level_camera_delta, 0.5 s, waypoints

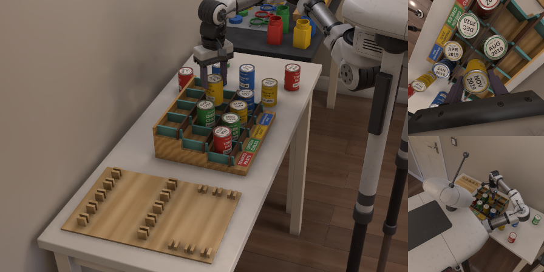R 2 881 1546, 0 100 0, -87 0 -49, 53. Base. Camera 1056, -2 57 82, 100 3 0

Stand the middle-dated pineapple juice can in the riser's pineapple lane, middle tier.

R500512500500500500490 B500500500
